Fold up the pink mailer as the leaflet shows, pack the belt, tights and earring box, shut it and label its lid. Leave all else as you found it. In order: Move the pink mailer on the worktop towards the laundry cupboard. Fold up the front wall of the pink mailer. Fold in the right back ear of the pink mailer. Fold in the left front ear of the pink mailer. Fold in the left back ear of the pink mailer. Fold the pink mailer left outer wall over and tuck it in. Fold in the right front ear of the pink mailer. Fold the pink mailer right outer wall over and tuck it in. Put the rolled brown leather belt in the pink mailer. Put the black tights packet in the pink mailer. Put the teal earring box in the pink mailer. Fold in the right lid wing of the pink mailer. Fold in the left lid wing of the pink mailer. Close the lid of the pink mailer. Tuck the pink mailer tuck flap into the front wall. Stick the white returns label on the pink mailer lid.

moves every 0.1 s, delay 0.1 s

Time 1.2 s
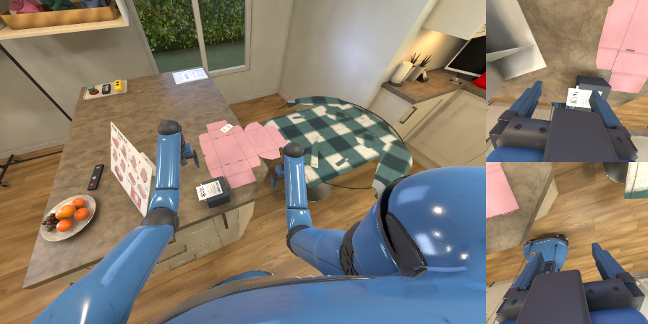C552 R549687363500600500596500529094e548652286 L435663368500600500596500529094e440628292 E483552

hold
E510500
E533500
E557500
E567499
E555499
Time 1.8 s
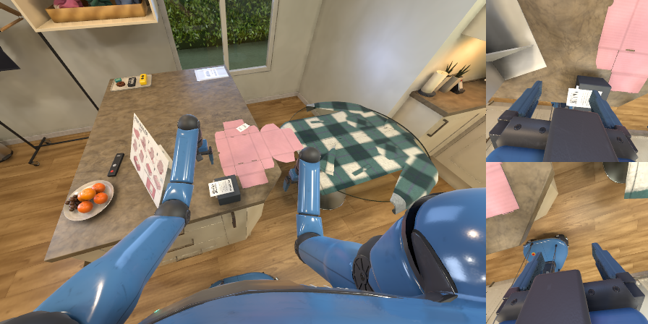C552 R573687351500600500599500511094e557652276 L462663378500600500599500511094e453628302 E494552

hold
hold
hold
hold
hold
hold
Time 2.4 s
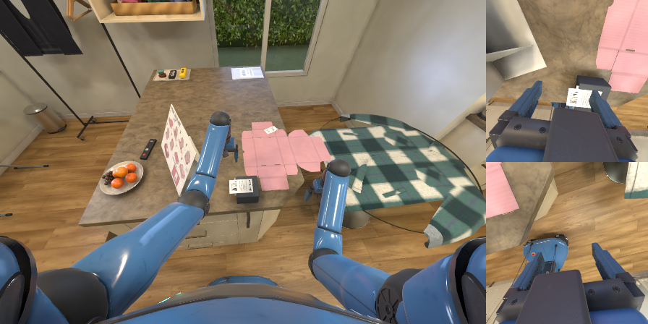C552 R586687342500600500600500500094e562652269 L479663381500600500600500500094e461628307 E500552

hold
B501499498
B504496494
B509492489
B514488484
B518484478
B521481473
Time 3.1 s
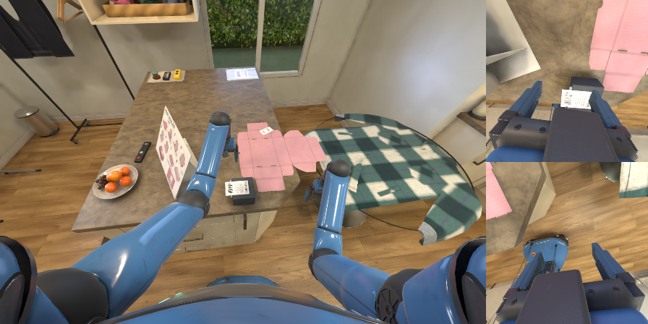C551 R586686342500600500600500500094e564652271 L479663382500600500600500500094e464628310 E500552

B524478469
R501500500 B527475466
B529473462
B530472460
B531471459
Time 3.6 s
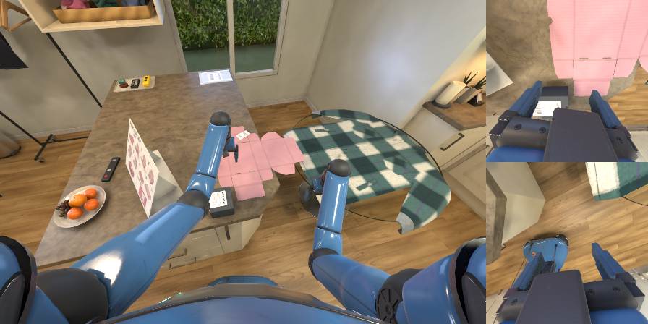C552 R586687342500600500600500500094e565652270 L479663382500600500600500499094e464628310 E500552

B532470459
B531470459
B530472460
B529473462
B528475464
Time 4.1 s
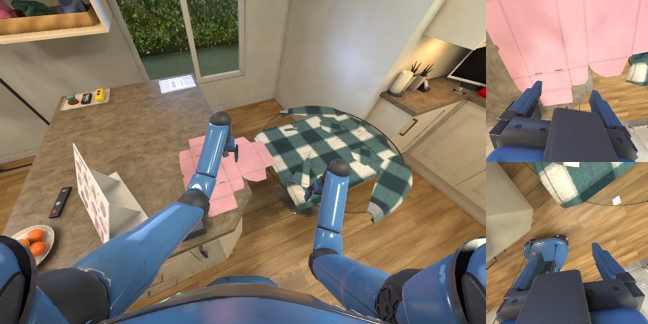C552 R586687342500600500600500500094e562652269 L479664381500600500600500499094e461628307 E500552

B525477468
B522480472
B518483476
B514487481
B510491487
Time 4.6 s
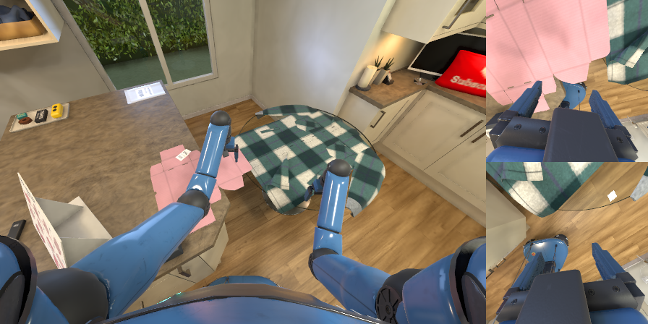C552 R586687341500600500600500500094e562652269 L479664381500600500600500499094e461628307 E500552

B506495493
hold
hold
hold
hold
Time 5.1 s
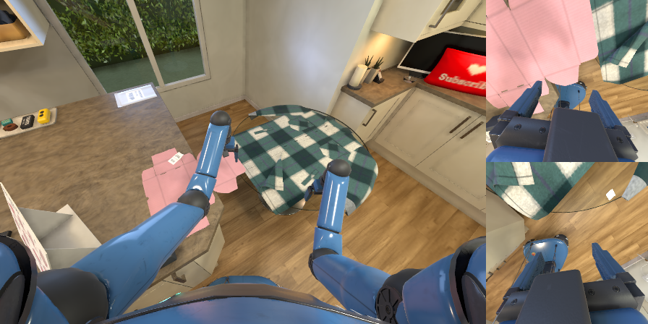C552 R586687342500600500600500500094e562652269 L479663381500600500600500500094e461628307 E500552

hold
hold
R500501500 L500501500
R500506500e500507500 L499506500e500507500
R499514499e500516500 L499515499e500516500
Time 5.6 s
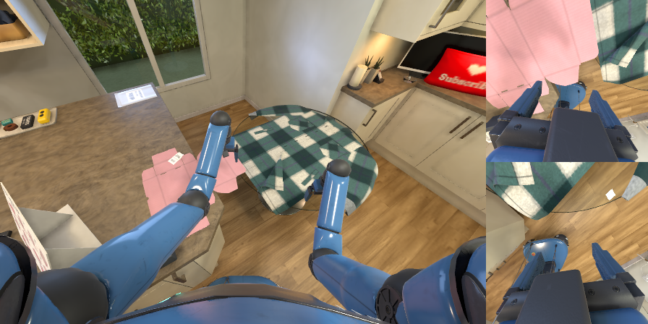C552 R586687342500600500600500500094e562652269 L479664381500600500600500499094e460629307 E500552

R499521499e500521500 L500522499e500521500
R500526500e500521499 L500525500e500522499
R501525501e500521499 L501524501e500521499
R501522500e500521500 L500522500e500521500
R500518500e500521500 L500519499e500521500
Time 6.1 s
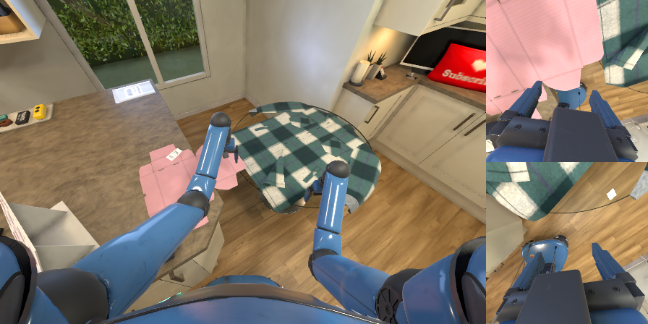C552 R586689342500600500600500500094e562653269 L479665381500600500600500500094e461630307 E500552

R499513499e500520502 L500514499e500519501
R499506500e500512502 Le500511502
R500501500 L500500500
hold
hold
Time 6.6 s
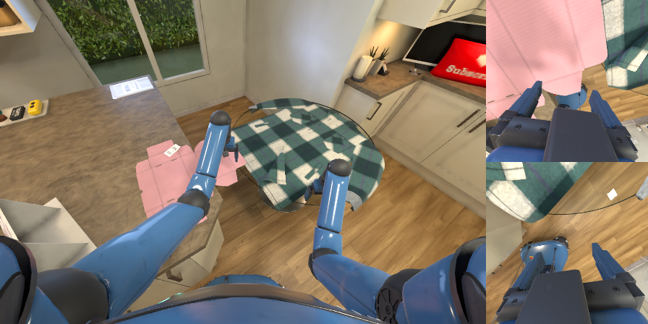C552 R586687342500600500600500500094e562652269 L479663381500600500600500499094e461628307 E500552

hold
R479507509505494506460 L480504509504498501460
R458513519509489513460 L459508518507496501460
R448514520511488515460 L451510521508495501460
R446511519511489516500 L451509521509496501460
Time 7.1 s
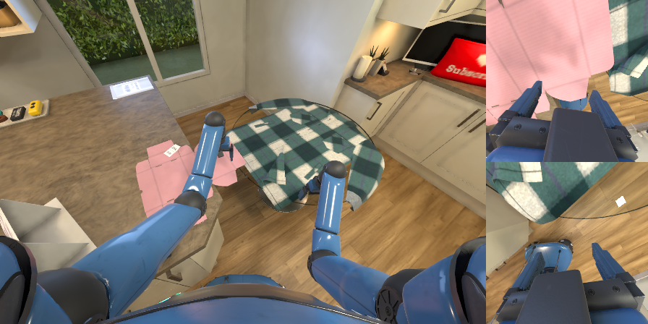C552 R574690347487599508599512510094e559652268 L467666387499600506600501503083e454630307 E500552

R445509516511490517500 L452508520509496501460
R446505514512491518460 L453508520509495501461
R445503511511492519469 L454509520509495502500
R444500510511494520500 L454508520509496502500
R443496508511495521500 L453508520509496501500
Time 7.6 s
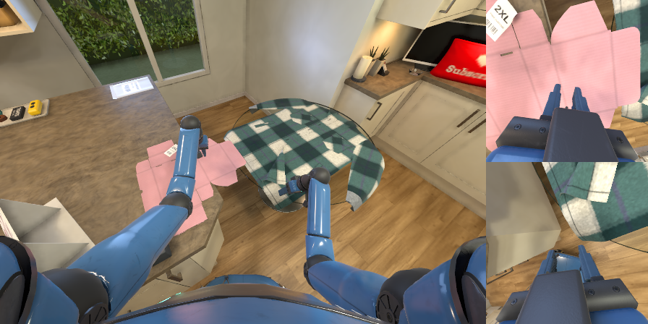C552 R544694355455586522587538532035e557654264 L442671398495597522599502512023e444630307 E500552

R443493505510496522500 L452508520509495501500
R443489503509499524500 L452508521509495502500
R445485502508501526500 L453507521509496502500
R448482501506503528500 L453507520509495501500
R451480500505506529500 L453508520509495501500
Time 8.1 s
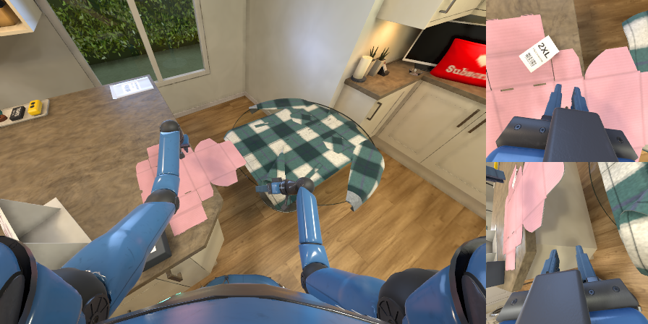C552 R514689358423554533563565543035e554655258 L416675409491592537598501521023e433627309 E500552

R458480500502509529500 L453507521509496502500
R467483500499512529500 L456506519509496502500
R477487501496514528500 L473504511506497501500
R486493502493515526500 L491501504
R495501502490517524500
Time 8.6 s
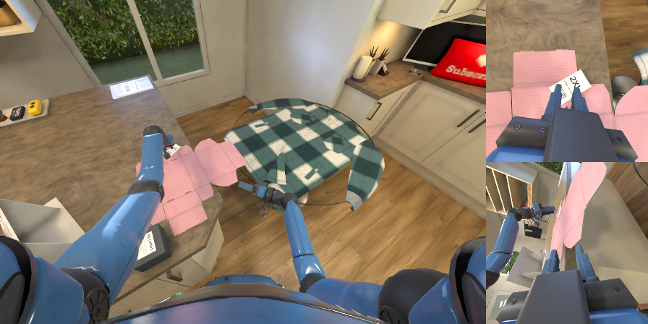C552 R495680358414511550530590532035e553656250 L396679418486587548596500527023e426620313 E500552

R501510502487518522500
R505519500484518519500
R508524499483517516500
R506518498489510510500
hold
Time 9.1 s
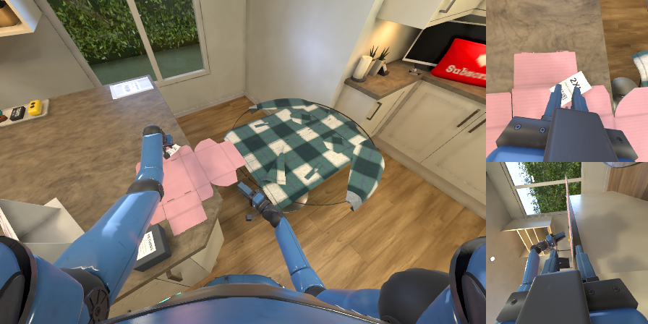C552 R497688359433500574501600501035e553656244 L395679418486587548596500528023e425620313 E500552

hold
hold
hold
hold
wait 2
R488499513 L500509501
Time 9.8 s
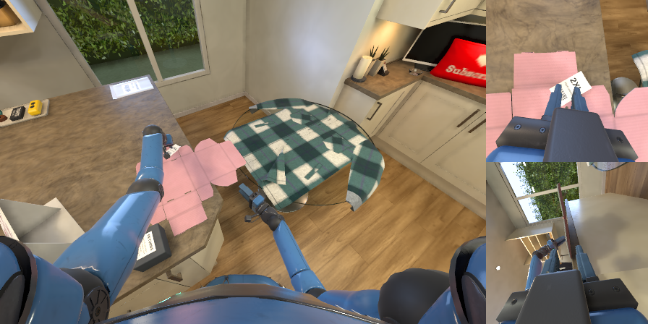C552 R497689359433500575500600500035e553656244 L395679418486587548596500528023e425620313 E500552

R476499526 L500518502
R472499532 L500519502
R473501531499501499495 L499514501
R474500529 L500509500501500500500
R477500525500500500489 L500505500502500500500
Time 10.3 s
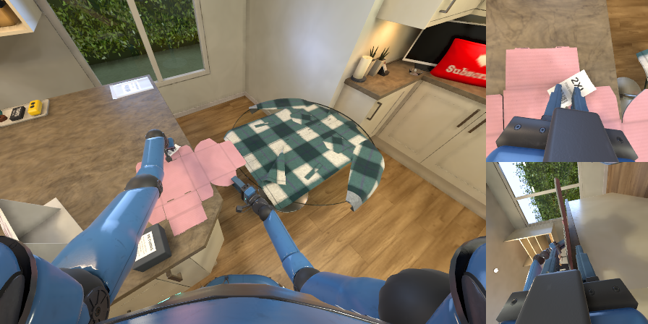C552 R484689373434500575500600500035e546654262 L395687419486586548596500528023e425617315 E500552

R482500519
R488500513 L500504498500500500500
R494500507
R498501503
hold
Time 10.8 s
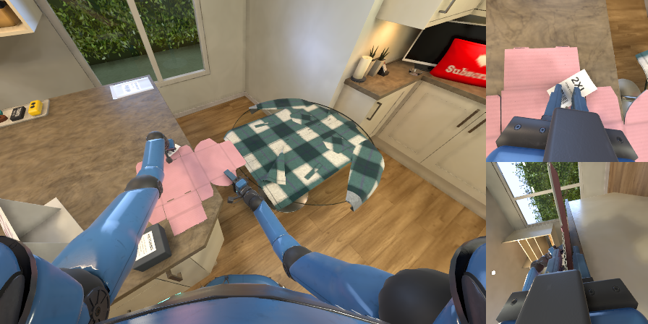C552 R477689381434500575500600500024e542651272 L395687419486585550596500527023e425618315 E500552

R500500500500500500476
hold
hold
hold
R499500501
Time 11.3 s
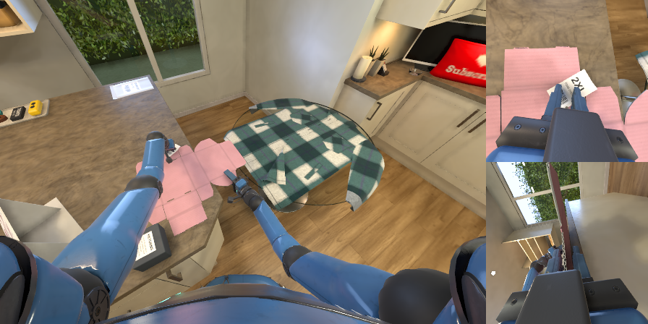C551 R477689381434500575500600500020e542651272 L395687419486585550596500527023e425618315 E500552

hold
hold
hold
R501499502500499500500 L500503499
R504499504500498500500 L500502499
R511500507500497500500 L500501499
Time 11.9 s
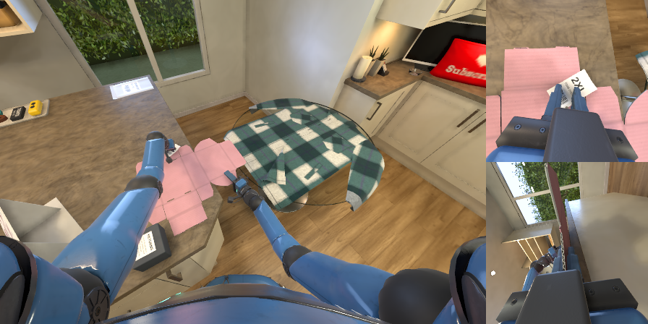C551 R478688382433500574500600500007e542651273 L395687419486585550596500527023e425618315 E500552

R518501510500495500500
R524501513499494500500
R526500514499494500500
R526500506
R525501496500499500500
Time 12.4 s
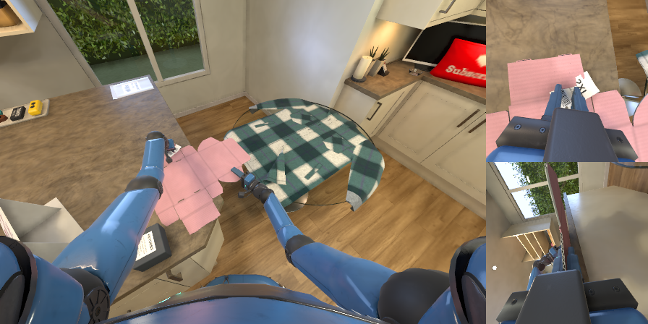C552 R488688387426500567500600500007e546648280 L395686419486586550596500527023e425618315 E500552

R526500491
R527499490
R527500490
R527500491 L500501501500500501497
R527500491
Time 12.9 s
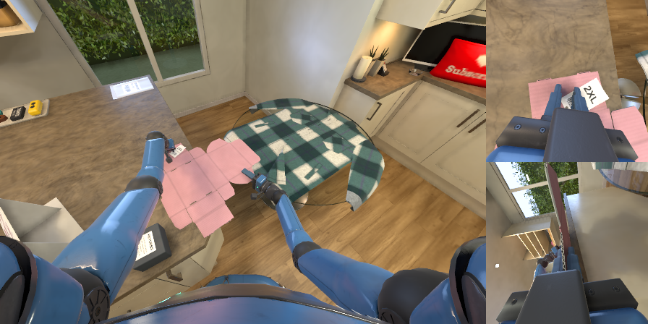C551 R501689383425500567500600500007e551651274 L395687419486586550596499527023e425618315 E500552

R527499491 L500502501
R527500491 L499503500501500500500
R527500492
R525500492 L499503500
R521499493
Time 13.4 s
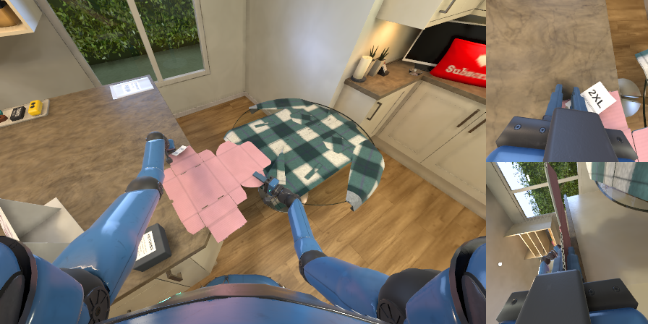C551 R516689378425500566500600500007e555653268 L395687419486585550596499527020e425619314 E500552

R512500496 L500501501501500501503
hold
L500501501500500500500
hold
hold
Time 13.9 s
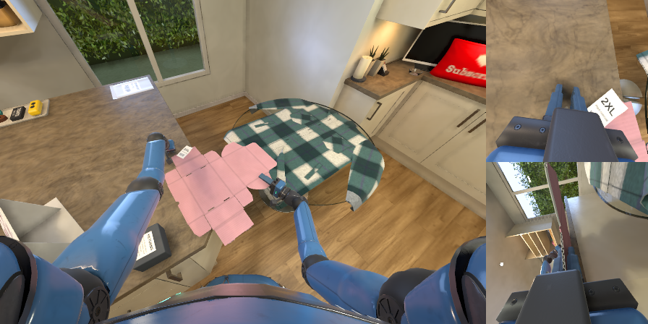C551 R522689376426500567500600500007e556653266 L395687419485585551596500528022e425619315 E500552

hold
hold
hold
R500500501
R500501502
hold
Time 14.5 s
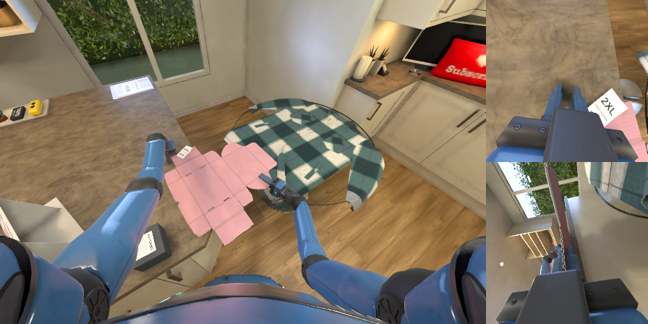C551 R522689376425500567500600500007e556653266 L395687419485585551596500527023e425618315 E500552

hold
hold
hold
R497500501 L500493501499500499500
R494500502 L498486501497500499500
R488500502 L495486501
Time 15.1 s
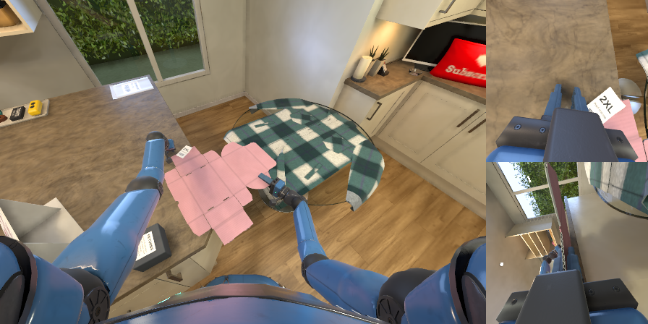C552 R520689376426500567500600500007e556653266 L395685419486586549596500527023e425618315 E500552

R482500502 L493492499
R475499503 L493497498
R470499505 L494500499
R468500505 L497503500
R470500505 L499503501
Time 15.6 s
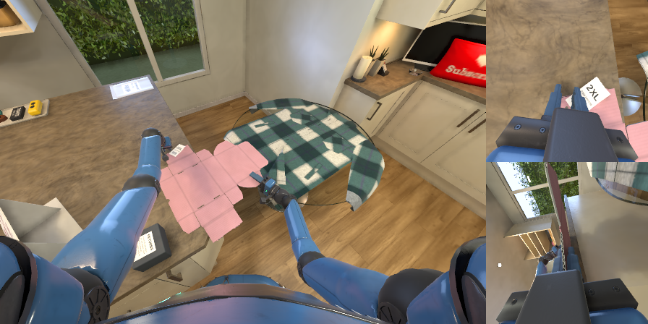C552 R507689379426500567500600500007e552652268 L392683419486586548596500528023e423616315 E500552

R476499504 L500502500
R483500502
R491500501
hold
R500499500
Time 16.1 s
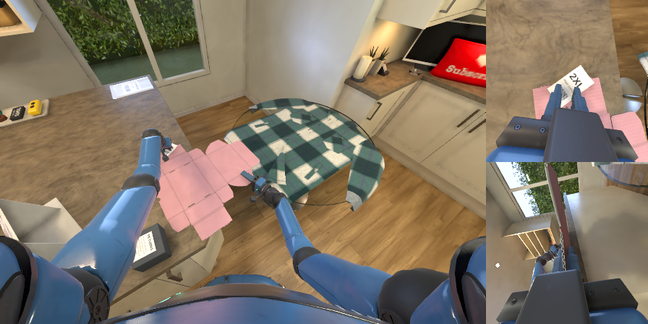C552 R499689380426500567500600500007e550652271 L392684419486586548596500527023e423616316 E500552

hold
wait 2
R500499499
hold
R500499499
hold
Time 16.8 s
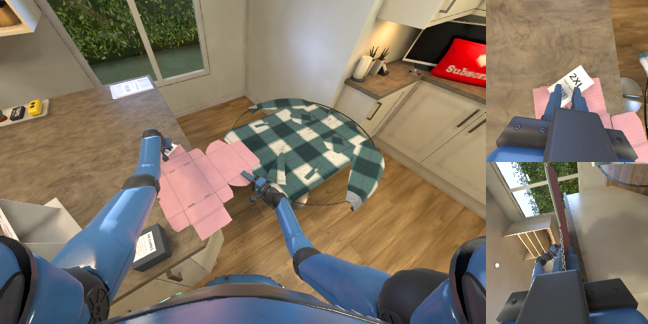C552 R499689380426500567500600500007e550652270 L392684419486586548596500527023e423616315 E500552

hold
L499505502503500501500
L498509503505500502500
L499509501504500501500
R501500499 L500504500503500501500
R503500498 L500505499501500500497
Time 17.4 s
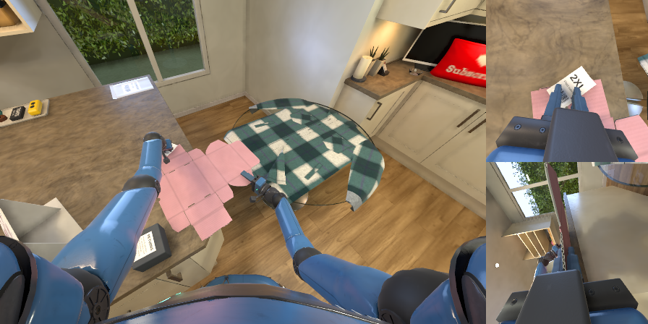C552 R499689380426500567500600500007e550652270 L391687420485583553596500527023e423618314 E500552

R506500498 L500505499500500500500
R511500497
R514500496
R516501495 L500504500
R517501494
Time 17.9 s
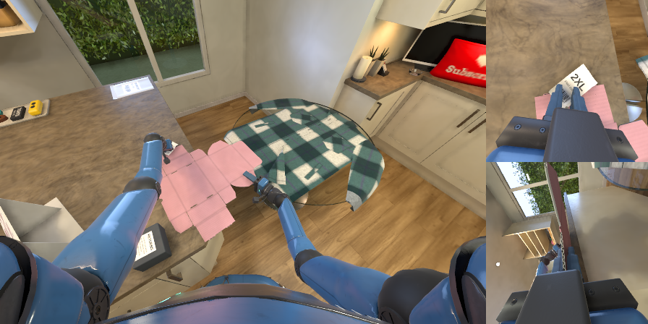C551 R503688379425500567500600500007e552653268 L392686420484583554596500527020e424618315 E500552

R517501495 L499505500500500500500
R518501495 L498506499500500500503
R518501495
R517500494
R517500494
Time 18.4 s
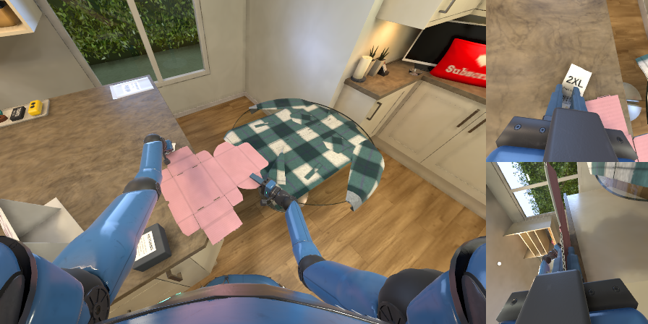C551 R512689375425500566500600500007e554654264 L392687420485583554596500527020e423619314 E500552

R516500495 L499504500500500501500
R514500496
R512500496
R507500498 L500504500499500500497
hold
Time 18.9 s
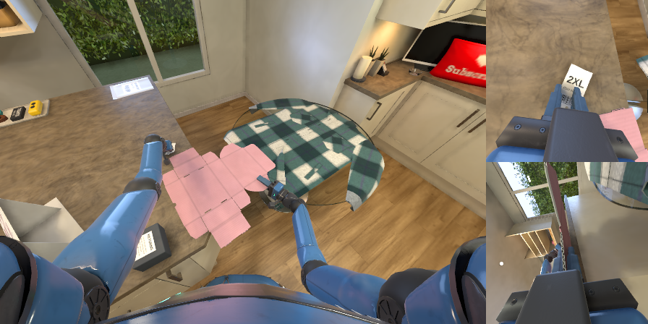C551 R520689372426500567500600500007e555654262 L391687420484582555596500527023e423619314 E500552

hold
L500504499500499500509
hold
hold
hold
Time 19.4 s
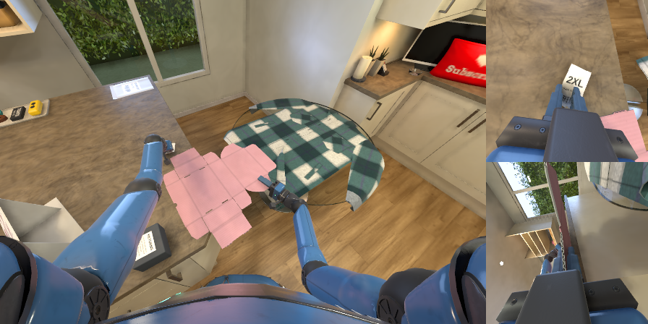C551 R520689372425500567500600500007e555654262 L391687420484582555596500528021e424619314 E500552

hold
R499500501
R499500502
hold
hold
hold
